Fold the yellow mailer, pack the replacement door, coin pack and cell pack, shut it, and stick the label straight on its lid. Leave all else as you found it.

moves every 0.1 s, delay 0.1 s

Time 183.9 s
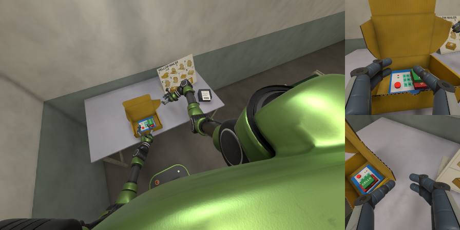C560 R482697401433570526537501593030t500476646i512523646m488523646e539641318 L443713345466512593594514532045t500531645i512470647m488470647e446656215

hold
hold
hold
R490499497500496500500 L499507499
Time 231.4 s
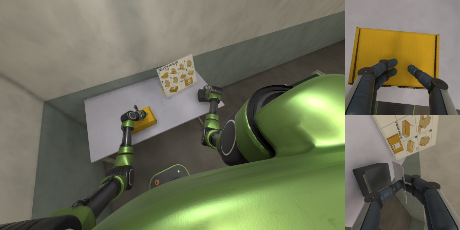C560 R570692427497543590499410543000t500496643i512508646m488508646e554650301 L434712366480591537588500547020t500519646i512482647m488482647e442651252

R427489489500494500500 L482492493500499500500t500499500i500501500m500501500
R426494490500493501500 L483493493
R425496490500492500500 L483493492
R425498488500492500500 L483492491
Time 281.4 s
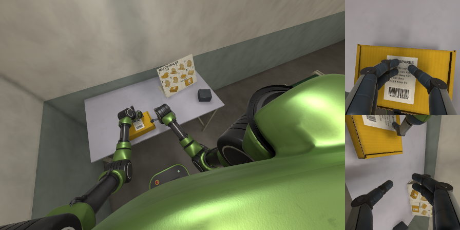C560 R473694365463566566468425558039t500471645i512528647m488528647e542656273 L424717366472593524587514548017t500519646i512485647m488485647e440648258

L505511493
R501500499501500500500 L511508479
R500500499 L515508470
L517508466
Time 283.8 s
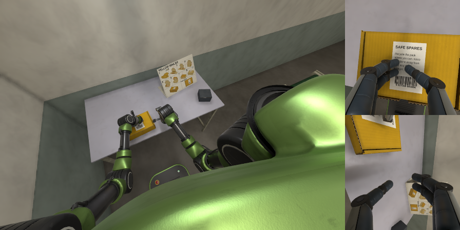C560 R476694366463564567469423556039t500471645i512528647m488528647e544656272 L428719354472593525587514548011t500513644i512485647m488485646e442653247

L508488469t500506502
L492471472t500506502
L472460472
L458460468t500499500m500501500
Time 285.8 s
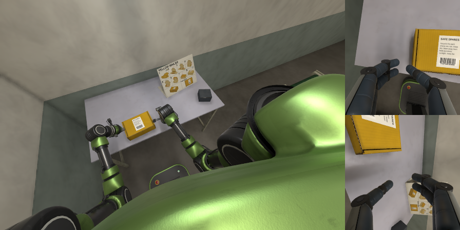C560 R476694366463564567469423556039t500471645i512528647m488528647e544656272 L401697326472593524587514548014t500516645i512485647m488485647e442656229

hold
hold
hold
hold
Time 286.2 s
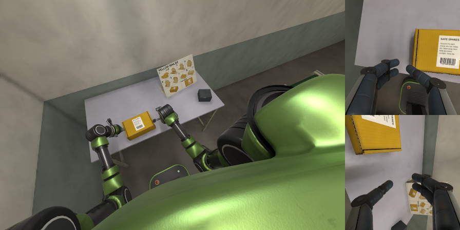C560 R476694366463564567469423556039t500471645i512528647m488528647e544656272 L401697326472593524587514548014t500516645i512485647m488485647e442656229

done
